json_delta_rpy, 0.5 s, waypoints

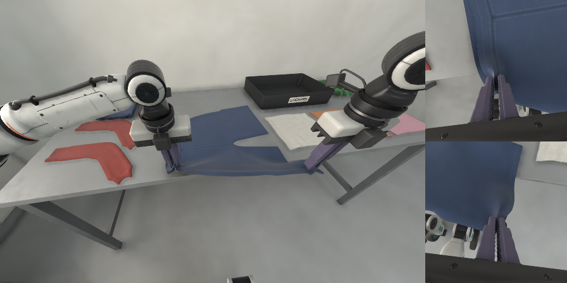R 367 -304 136, 12 1 -99, 8 -100 0, 5. L 443 83 92, 11 1 -99, 7 -100 0, 9. Base. Head -6 43. Camera 153 -8 444, 73 -7 -68, -10 -100 0

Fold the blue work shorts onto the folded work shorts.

{"right": {"position": {"x": -2.0, "y": 0.2, "z": 2.0}, "rotation": {"roll": -0.1, "pitch": 0.1, "yaw": 0.0}, "grip": 0.05}, "left": {"position": {"x": -2.0, "y": 0.2, "z": 0.0}, "rotation": {"roll": 0.2, "pitch": 0.2, "yaw": 0.0}, "grip": 0.04}, "head": {"pan": 0.3, "tilt": -0.1}}
